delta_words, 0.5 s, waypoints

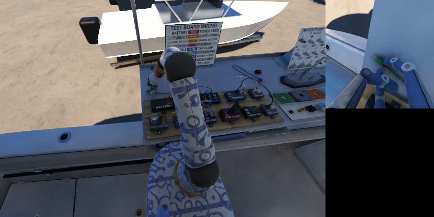R -89 616 601, -42 91 5, 90 42 -14, 28, tips 0 28 102, 17 10 146, -16 9 146. Base. Head -8 55. Camera 649, 0 82 57, 100 0 0

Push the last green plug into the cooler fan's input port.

R left 4 down 12 near 1 tipleft 1 close 1t500500500i500500500m500501499 B500500500 E500499
